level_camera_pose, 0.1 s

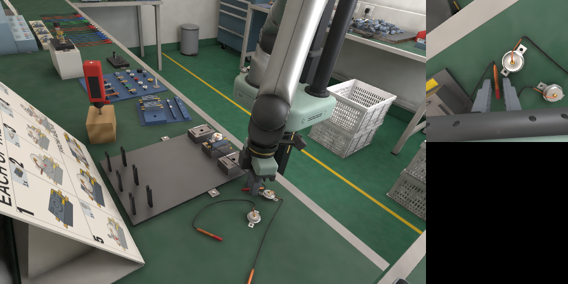R 141 491 477, 0 100 0, 18 0 -98, 18. Base. Camera 503, 5 60 80, 100 -8 0
R535623369500600500518500402018 B500500500

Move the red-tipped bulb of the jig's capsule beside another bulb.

hold
